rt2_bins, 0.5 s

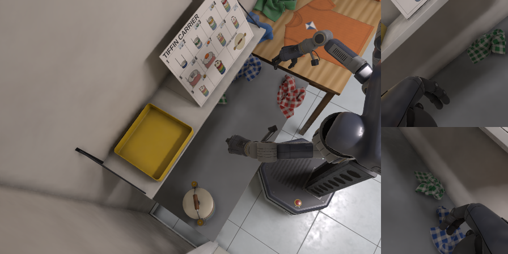R 390 -224 199, 8 8 -99, 86 50 11, 52, tips 15 13 124, 24 81 125, 6 80 125, -10 40 67, -21 39 60. L 348 270 277, 0 1 -100, -100 2 0, 47, tips 15 -16 124, 24 -78 125, 6 -78 125, -10 -41 66, -22 -39 59. Base. Camera 207 579 1484, 29 -21 -93, -82 -55 -13

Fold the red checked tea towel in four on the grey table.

0 127 116 119 126 130 110 121 128 129 128 128 128 128 128 127 128 128 128 128 128 128 128 126 81 109 127 129 104 133 128 127 128 128 129 128 128 128 128 128 128 128 128 128 128 128 128 128
